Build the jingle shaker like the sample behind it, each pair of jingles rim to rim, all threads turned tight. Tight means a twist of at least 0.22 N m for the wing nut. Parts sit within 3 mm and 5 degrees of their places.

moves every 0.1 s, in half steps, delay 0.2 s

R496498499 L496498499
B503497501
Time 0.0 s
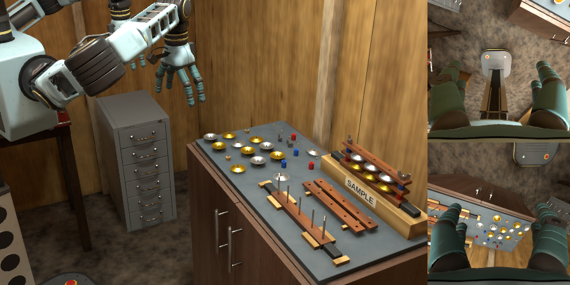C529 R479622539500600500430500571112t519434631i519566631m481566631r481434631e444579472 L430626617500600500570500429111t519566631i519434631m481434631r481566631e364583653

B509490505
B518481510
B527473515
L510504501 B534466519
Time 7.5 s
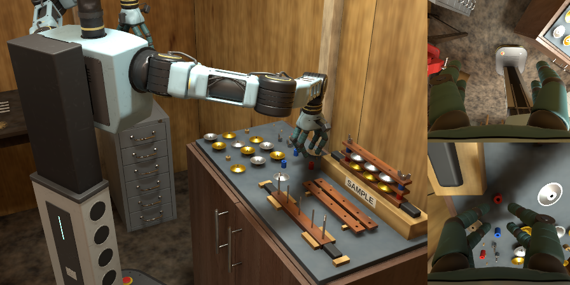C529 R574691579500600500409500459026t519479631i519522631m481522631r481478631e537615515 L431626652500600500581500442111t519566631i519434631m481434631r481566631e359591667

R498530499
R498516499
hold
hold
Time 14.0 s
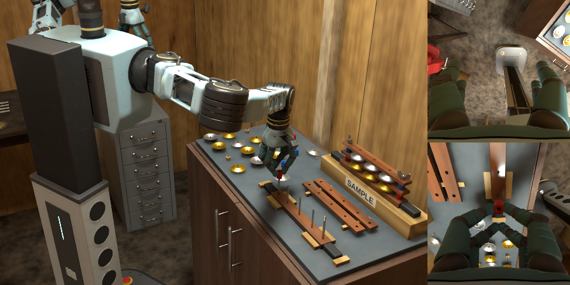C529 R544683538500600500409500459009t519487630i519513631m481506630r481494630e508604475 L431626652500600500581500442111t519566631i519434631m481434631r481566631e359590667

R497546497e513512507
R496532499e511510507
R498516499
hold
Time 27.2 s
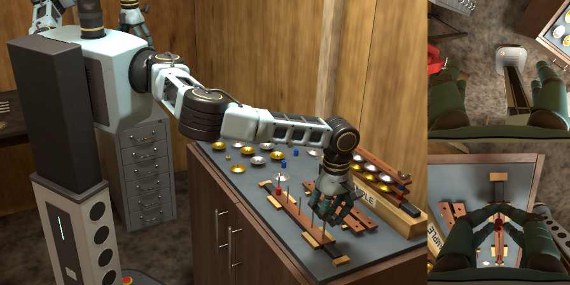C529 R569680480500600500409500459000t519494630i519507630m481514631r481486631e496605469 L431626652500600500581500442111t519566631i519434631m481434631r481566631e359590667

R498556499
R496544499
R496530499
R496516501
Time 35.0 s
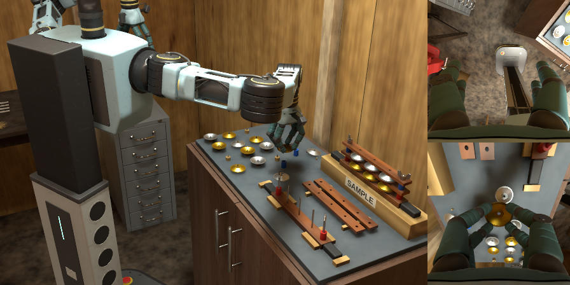C529 R554677559501600501409501459019t519483631i519518631m481518631r481482631e524608490 L431626652500600500581500442111t519566631i519434631m481434631r481566631e359590667

R515496357e415494428
R515496355
R515494357
R517494358
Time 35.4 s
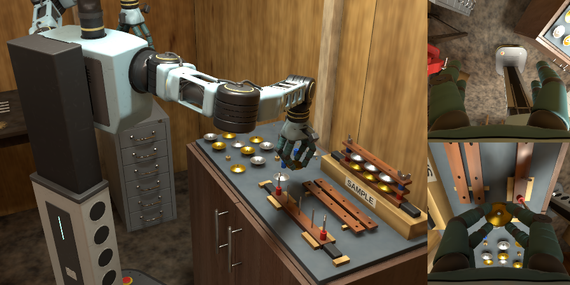C529 R557676537500600501409501459019t519483631i519518631m481518631r481482631e513606479 L431626652500600500581500442111t519566631i519434631m481434631r481566631e359590667

R517494358
R516494361e446494478
R513498371e453502482
R509508403
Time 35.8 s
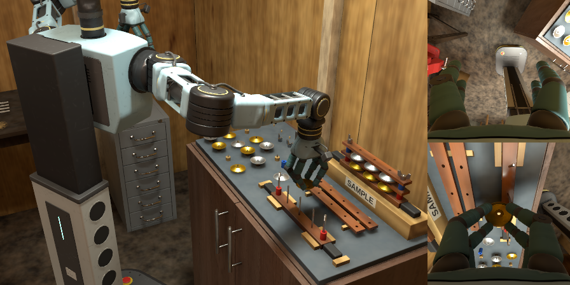C529 R561675512500600501409500459019t519483631i519518631m481518631r481482631e499604471 L431626652500600500581500442111t519566631i519434631m481434631r481566631e359590667

R506516439
R501516473
R500508492
hold
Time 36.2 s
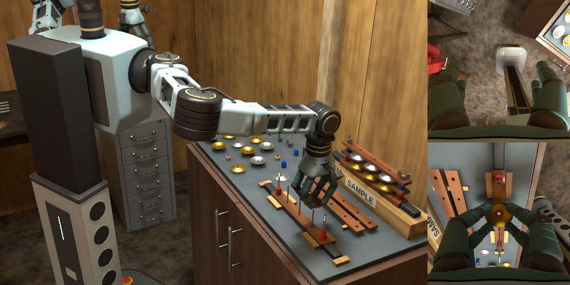C529 R562677495500600501409500459019t519483631i519518631m481518631r481482631e493604468 L431626652500600500581500442111t519566631i519434631m481434631r481566631e359590667

hold
hold
R498500499498500499500
R498502501
R498506501498500499500
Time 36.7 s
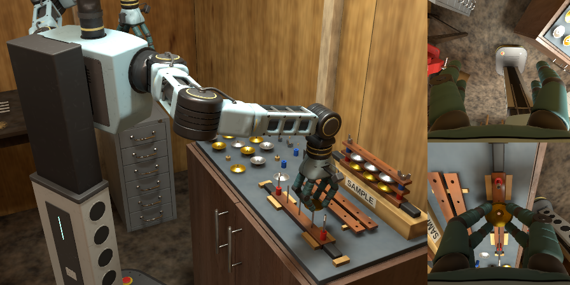C529 R563678495500600500409500459019t519483631i519518631m481518631r481482631e493604468 L431626652500600500581500442111t519566631i519434631m481434631r481566631e359590667

R498508501498500499500
R498510499
R498510499
hold
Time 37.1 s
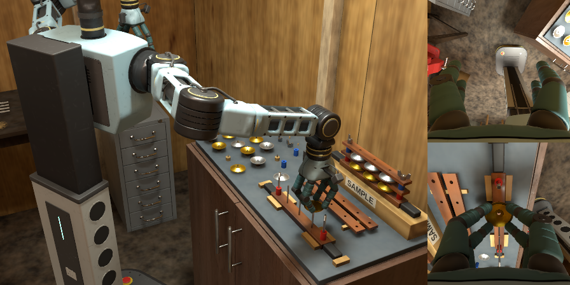C529 R563679495500600499409500459019t519483631i519518631m481518631r481482631e494604469 L431626652500600500581500442111t519566631i519434631m481434631r481566631e359590667

R496504501
hold
hold
hold
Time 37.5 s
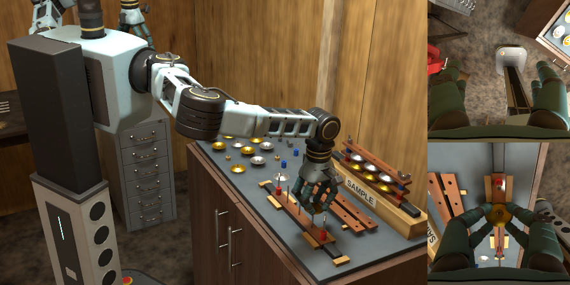C529 R563681495500600499409500459019t519483631i519518631m481518631r481482631e494604469 L432626652500600500581500442111t519566631i519434631m481434631r481566631e359590667

R498514499
R498532499
R498552499
R499560498e514516504
R499552498
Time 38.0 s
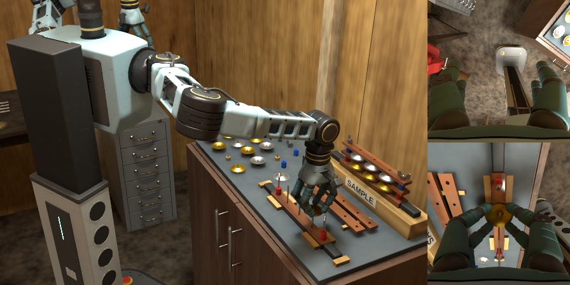C529 R562685495500600499409500459019t519483631i519518631m481518631r481482631e496605469 L431626652500600500581500442111t519566631i519434631m481434631r481566631e359590667

R498536499
R496520499
hold
hold
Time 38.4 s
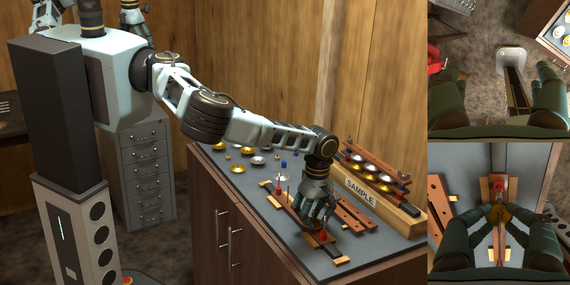C529 R563693495500600499409500459019t519483631i519518631m481518631r481482631e498607470 L432626652500600500581500442111t519566631i519434631m481434631r481566631e359590667

hold
hold
Rt499505497i500491496m500492497r500507497
Rt499496499i500502498m500502499r500497499
Rt499490500i500509500m500509500r500490500
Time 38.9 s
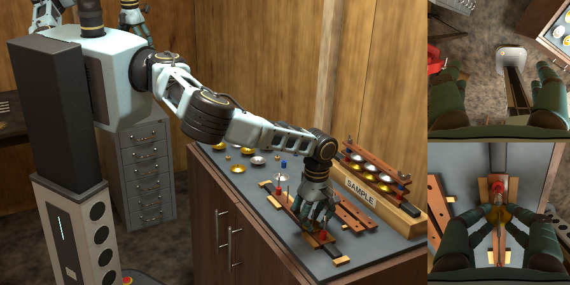C529 R563694495500600499409500459019t519483631i519518631m481518631r481482631e498607470 L431626652500600500581500442111t519566631i519434631m481434631r481566631e359590667

Rt500489501i500510501m500511501r500489501
Ri500509501m500509501
Rt500497500i500504500m500504500r500496500
Rr500499500
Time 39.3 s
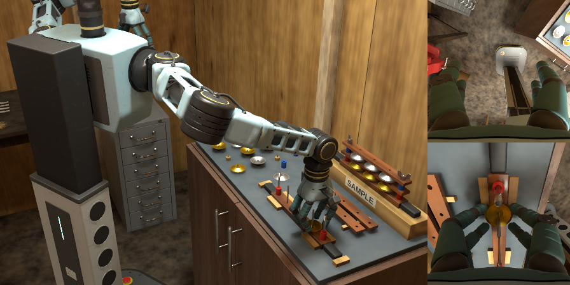C529 R563694495500600499409500459036t519473631i519526631m481526631r481474631e498607470 L431626652500600500581500442111t519566631i519434631m481434631r481566631e359590667

R498496499
R498480499
R498458501
R495422505e475484491
R492396516e473486491
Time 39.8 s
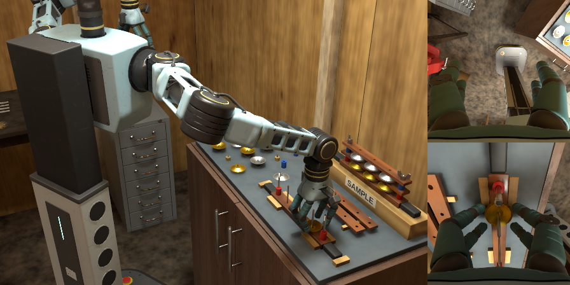C529 R563692495500600499409500459040t518472631i519528631m481528631r481472631e497606470 L432626652500600500581500442111t519566631i519434631m481434631r481566631e359590667

R478408554
R463438596
R452474626
R449494640e540502515
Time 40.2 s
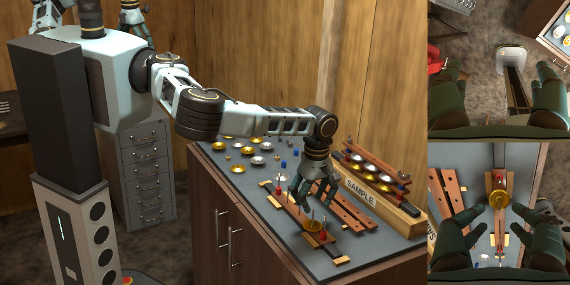C529 R561678499501600499409500459040t518472631i519528631m481528631r481472631e494604469 L431626652500600500581500442111t519566631i519434631m481434631r481566631e359590667

R448504643e554510522
R446506643e565514529
R446508643504500501500
R446508643
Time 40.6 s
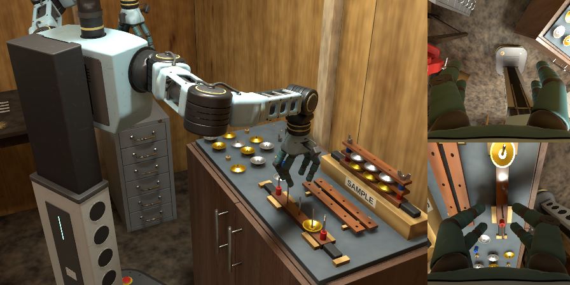C529 R552676525501600498409500459040t518472631i519528631m481528631r481472631e503604472 L431626652500600500581500442111t519566631i519434631m481434631r481566631e359591667

R446508643
R444508642
R446508643
R446506643
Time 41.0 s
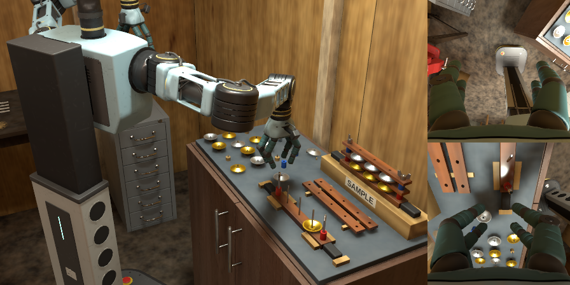C529 R545677547501600499409500459040t518472631i519528631m481528631r481472631e514606480 L431626652500600500581500442111t519566631i519434631m481434631r481566631e359590667

R445506645
R444508642504500501500
R448520637e557522639
R453532624
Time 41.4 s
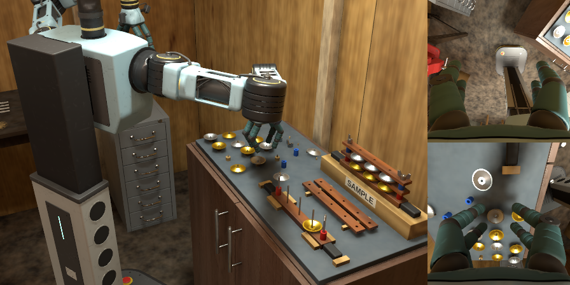C529 R536679573501600498409500459040t518472631i519528631m481528631r481472631e531610499 L431626652500600500581500442111t519566631i519434631m481434631r481566631e359590667

R467540588
R479542548
R489530518
hold
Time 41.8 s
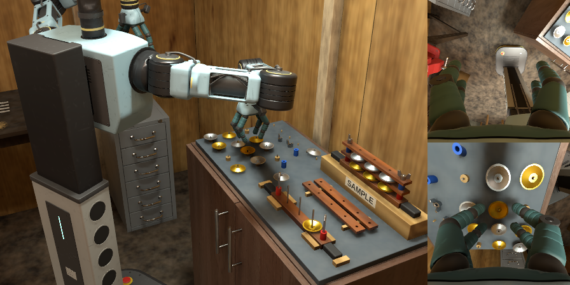C529 R528684596500600499409500459040t518472631i519528631m481528631r481472631e539614523 L431626653500600500581500442111t519566631i519434631m481434631r481566631e359590667

hold
hold
hold
hold
